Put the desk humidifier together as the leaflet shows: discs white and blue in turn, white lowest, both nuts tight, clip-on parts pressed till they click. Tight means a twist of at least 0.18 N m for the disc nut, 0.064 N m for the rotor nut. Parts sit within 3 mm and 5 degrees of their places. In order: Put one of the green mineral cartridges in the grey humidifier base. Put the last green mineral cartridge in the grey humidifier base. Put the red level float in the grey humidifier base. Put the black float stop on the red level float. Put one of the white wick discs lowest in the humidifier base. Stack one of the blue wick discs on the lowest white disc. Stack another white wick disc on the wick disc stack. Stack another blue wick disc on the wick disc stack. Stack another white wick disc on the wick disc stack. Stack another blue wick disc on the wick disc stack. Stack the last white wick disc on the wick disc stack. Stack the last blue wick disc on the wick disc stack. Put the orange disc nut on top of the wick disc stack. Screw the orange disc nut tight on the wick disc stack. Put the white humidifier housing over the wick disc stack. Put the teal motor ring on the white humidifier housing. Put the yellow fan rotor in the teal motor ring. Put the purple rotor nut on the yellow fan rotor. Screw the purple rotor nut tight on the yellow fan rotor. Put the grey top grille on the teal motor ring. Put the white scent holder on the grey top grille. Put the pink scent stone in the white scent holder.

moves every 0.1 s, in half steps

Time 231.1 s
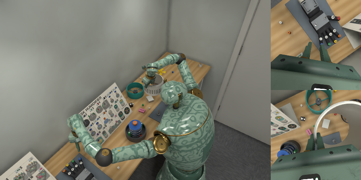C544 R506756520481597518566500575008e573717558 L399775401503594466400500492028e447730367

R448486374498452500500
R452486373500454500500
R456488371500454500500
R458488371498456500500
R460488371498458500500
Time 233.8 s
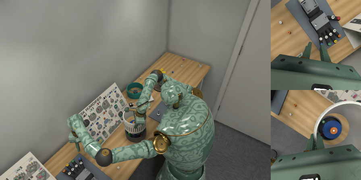C544 R485765436474596495485501599008e523715507 L399775401503594466400500491028e447730367

R502568500e481542508
R502558500
R502544500502498500500
R502524500
R502508500
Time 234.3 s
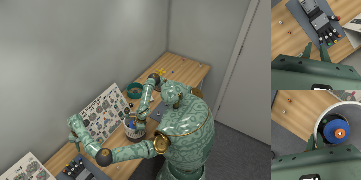C544 R485778436474596495484501599008e520723508 L399775401503594466400500491028e447730367

hold
hold
R502498500
R502502500
R502506500
R502508500
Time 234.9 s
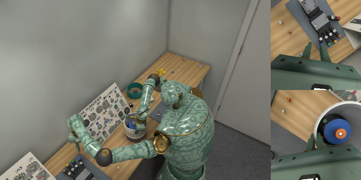C544 R485780435474596495484501599008e519724508 L399775401503594466400500491028e447730367

R502508500
R502506500
R502506500
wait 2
R502498500
hold
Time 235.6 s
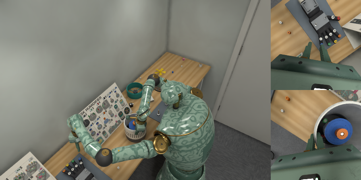C544 R486781435474596495484501599008e519725508 L399775401503594466400500491028e447730367

hold
hold
R500500500500500500514
R500500500500500500510
hold
R502498500
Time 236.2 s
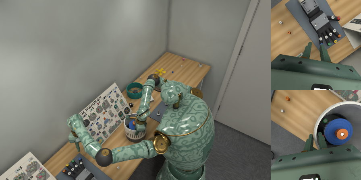C544 R485782435474596495484501599018e519725508 L399775401503594466400500491028e447730367

hold
R502486500
R500468500
R500452502
R502446506
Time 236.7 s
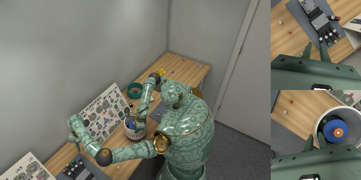C544 R485776436474596495484501599018e520721508 L399775401503594466400500491028e447730367

R500448528
R498456556500500500540
R499466590500502500540
R499472612500502500537
R497480625
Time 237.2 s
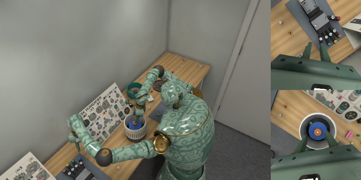C544 R485764457473596495485501599060e528716522 L399775401503594466400500491028e447730367

R498488631
R498494633
R498498631
R498500633
R498504633504502498500
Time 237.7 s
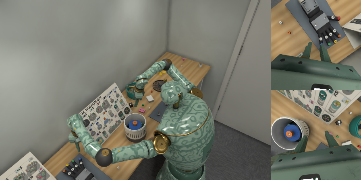C544 R484763492473596494485502599060e545720545 L399775401503594466400500491028e447730367

R498508633
R498512631
R498516633
R498518631
R498520629
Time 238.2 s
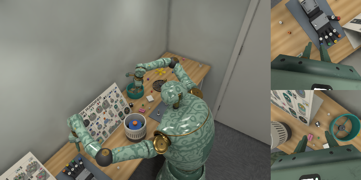C544 R483767526474596495485501599060e561725558 L399775401503594466400500491028e447730367

R498526629504502500500
R500536626
R499544622
R500552606
R499560586
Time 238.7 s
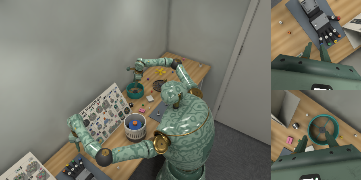C544 R482778558474596496486501599060e568733563 L399775401503594466400500491028e447730367

R498558556502500500500
R500548526
R501530508
R500516502
R500508500
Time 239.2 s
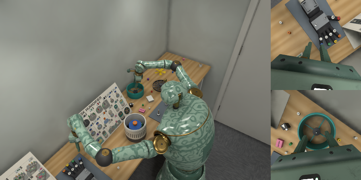C544 R482788563474596496486500599060e568739564 L400775401503594466400500491028e447730367

hold
R502500498
hold
hold
R498510498
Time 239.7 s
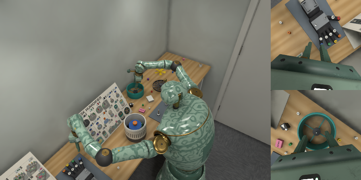C544 R482788563474596496486500599060e568739564 L399775401503594466400500491028e447730367

R496526496
R496542496
R498552498
R500558498
R502556500
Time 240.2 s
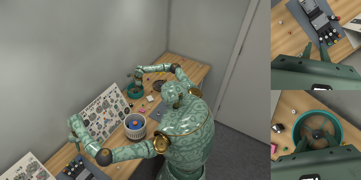C544 R481802563474597496486500599060e567745565 L399775401503594466400500491028e447730367

R502548500
R502538500
R502522500
R502510500
hold
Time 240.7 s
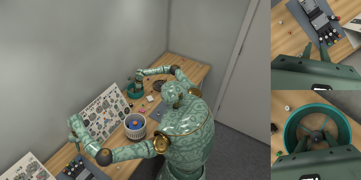C544 R481809563474596496486500599060e567749565 L399775401503594466400500491028e447730367

hold
R500498500500500500460
R500498500500500500460
R502498498500500500460
R502498498500500500490
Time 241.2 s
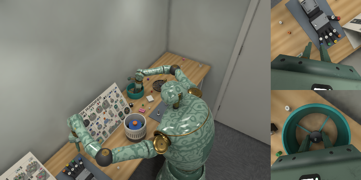C544 R481809563474596496486500599039e567749565 L399775401503594466400500491028e447730367

R502498500500500500490
R500498500500500500490
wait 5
R502480500
R502458498
R501428492500496500500
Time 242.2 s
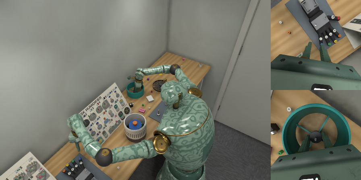C544 R481805563474596496486500599039e568747565 L399775401503594466400500491028e447730367

R501406484500492500500
R502392468500490500500
R502386450500488500500
R501392430500486500500
R499402414500484498500
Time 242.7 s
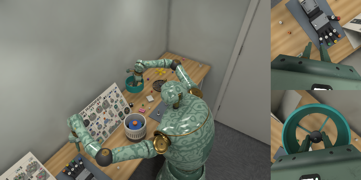C544 R481778553474596494477500597039e567734563 L400775401503594466400500491028e447730367

R500414400500482498500
R502426390498482500500
R503438383498482500500
R503448377498482500500
R505460375500482500500
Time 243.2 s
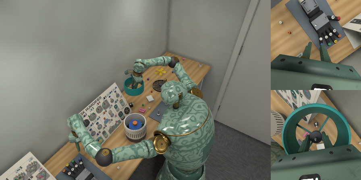C544 R482760524476597490461500592039e560723556 L399775401503594466400500491028e447730367

R504468371500480500500
R504476371498480500500
R504484367498482500500
R502492369498484502500
R502498369498484502500
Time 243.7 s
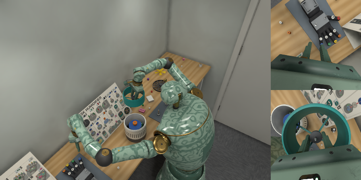C544 R483755489478597487446499584039e547717545 L399775401503594466400500491028e447730367

R504506369498484500500
R504514371498486500500
R503524383498490500500
R505532401498494500500
R503534434
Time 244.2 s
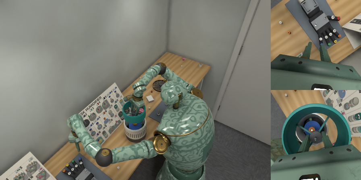C544 R484759461480597484438500578039e532717528 L399775401503594466400500491028e447730367

R501532464498498502500
R501522486
R502512496
R500506500
hold
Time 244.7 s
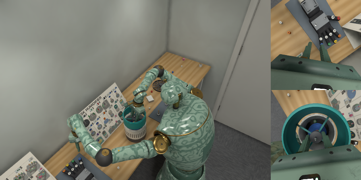C544 R484766453480596483437500578039e529720526 L399775401503594466400500492028e447730367

hold
R502498500
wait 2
R502510500502500498500
R502520502
R502516502
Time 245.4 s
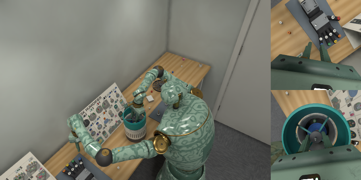C544 R484768454481597484437500578039e528721526 L399775401503594466400500491028e447730367

R502506500
hold
hold
hold
R502502500
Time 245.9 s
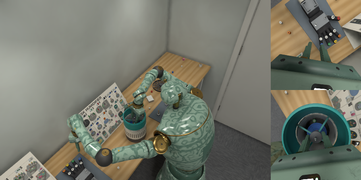C544 R484769454481597484437500578039e528721526 L399775401503594466400500491028e447730367

R502504500
R502506500
R502508500
R502508500
R502506500
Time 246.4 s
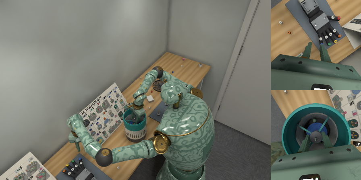C544 R484772454480597484437500578039e528722527 L399775401503594466400500491028e447730367

R502504500
hold
hold
R502498500500500500500
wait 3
R500500500500500500514
R500500500500500500511
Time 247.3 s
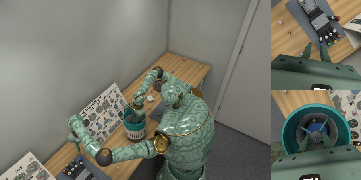C544 R484772454480597484437500578053e528722527 L399775401503594466400500491028e447730367

hold
hold
R502492500
R502478500500500498500
R502456500
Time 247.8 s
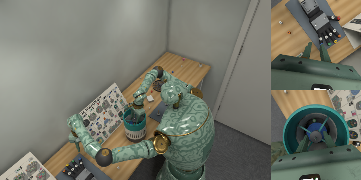C544 R484770454481597484437500578050e528721526 L399775401503594466400500491028e447730367

R502432498
R502420504500502500496
R507428515500504500500
R515444539500506500500
R526462574500510502500
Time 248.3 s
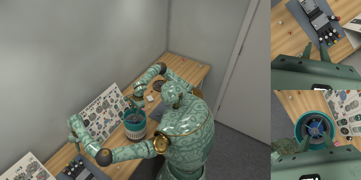C544 R485753458480597485439500579046e534712527 L399775401503594466400500491028e447730367

R536478602500512502500
R541492615500514500500
R543502621500518500500
R543510623500520500500
R543516623500520500500
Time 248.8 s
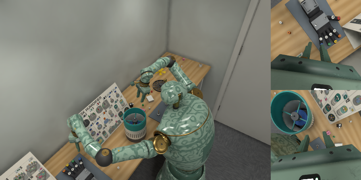C544 R495751488476596487451500587046e554714549 L399775401503594466400500491028e447730367

R543520623500522500500
R541522623500524500500
R541524623500524500500
R543528623500524500500
R544530625502526502500
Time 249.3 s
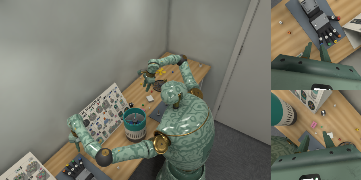C544 R505756517473596490468501595046e580724563 L399775401503594466400500491028e447730367

R544530625502526502500
R544532625502526500500
R543532623500526500500
R543534623500526502500
R545536623502526502500
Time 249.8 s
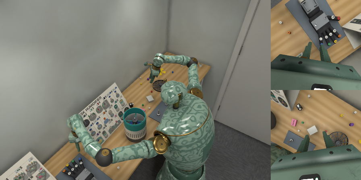C544 R517765553469595497494501600046e602735566 L399775401503594466400500491028e447730367

R543538621502526502500
R543540621502526500500
R543540621502526500500
R545542621502524500500
R545542621504522502500
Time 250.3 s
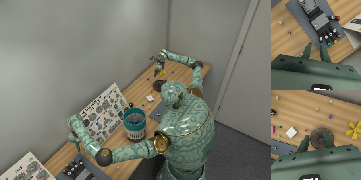C544 R528775585468595504516501599046e613742565 L400775401503594466400500491028e447730367

R543544619504520502500
R543546619502520502500e504510500
R543548617502518500500e492502503
R543550615504518500500e479506508
R540552609504514500500
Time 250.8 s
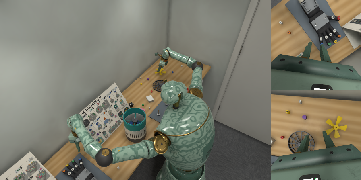C544 R539787616468594510533501594046e612745565 L400775401503594466400500492028e447730367

R538554599504510500500
R530550578
R520544553
R510534529
R505522512
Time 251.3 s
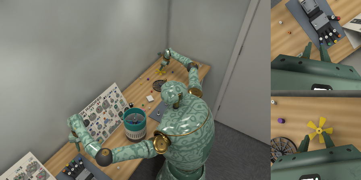C544 R545798634468594512537501593046e604749567 L399775401503594466400500492028e447730367

R502512504
hold
hold
hold
R502500498
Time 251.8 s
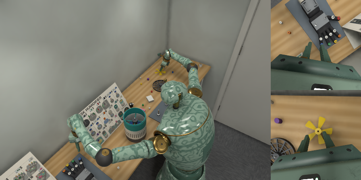C544 R545801635468594513537500593046e603749567 L400775401503594466400500491028e447730367

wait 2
R500498500
hold
R498500502
R495506508
R491512513
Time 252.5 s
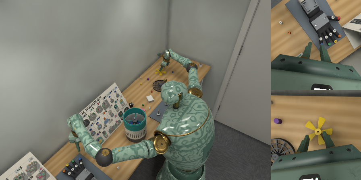C544 R545802635468594513537500593046e602749568 L400775401503594466400500491028e447730367

R489520515
R491528513
R494530506
R500526502
R502514500
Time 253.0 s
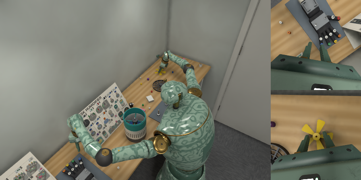C544 R543809638468594513537500593046e597752568 L399775401503594466400500492028e447730367

R502504500
hold
R502500498500500500460
R502500498500500500460
R500498500500500500460
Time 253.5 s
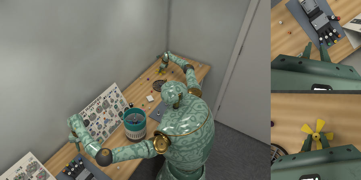C544 R543809638468594513537500593025e597753568 L400775401503594466400500491028e447730367

R500498500500500500490
R500498500500500500490
R502498500500500500490
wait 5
R500484498
R500468494
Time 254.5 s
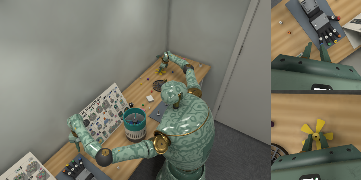C544 R543808638468594513537500593025e597752568 L399775401503594466400500491028e447730367

R492454475500496500500
R484448449500492500500
R474442422500488500500
R466438402498484500500
R464440390498480500500
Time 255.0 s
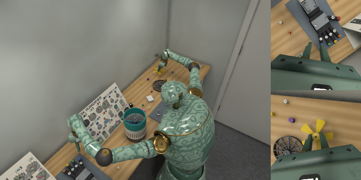C544 R538794623467594511529499596025e608747566 L400775401503594466400500491028e447730367

R461442385498476500500
R461444383496474500500
R461448383496474500500
R459450381498472500500e502480498
R459450381498472500500
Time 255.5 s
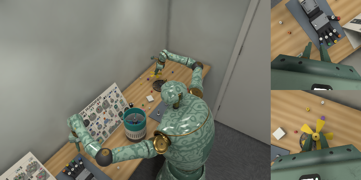C544 R528780592466594504507499600025e613744565 L400775401503594466400500491028e447730367

R459450379498470500500
R461454379498470500500
R461454377498468500500
R461454377496468500500
R459456377496468500500e448468504
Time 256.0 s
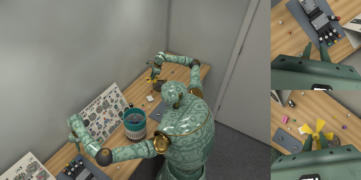C544 R518768560467594494479499598025e605738566 L400775401503594466400500491028e447730367

R459458377498466500500e442464498
R460458375498466502500e436464497
R460460373498468502500e427464494
R460460375498468500500
R460460375498470500500
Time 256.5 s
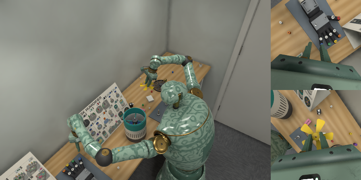C544 R507758527470594484452499588025e587728565 L399775401503594466400500492028e447730367

R460464375498470500500
R460466373498470500500
R462468373498472502500
R462470373498474502500
R460474373498476500500
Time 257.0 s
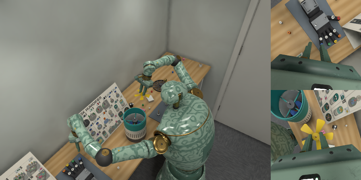C544 R497749495475594477431499572025e561718555 L400775401503594466400500492028e447730367

R460478371498478500500
R460482371498480502500
R462490373498482502500
R465504384498488502500
R470516402498492502500
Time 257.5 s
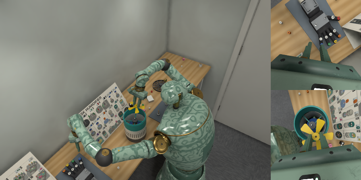C544 R487746463480594474420500560025e539712534 L399775401503594466400500492028e447730367

R481526435
R489532465
R497524486
R500514496
R500506498
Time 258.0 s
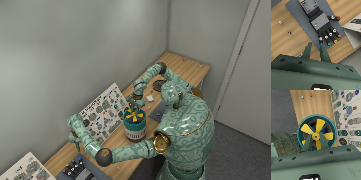C544 R484753454479594473419500559025e533715529 L399775401503594466400500492028e447730367

hold
hold
R502500500
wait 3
R504506500
R504516500
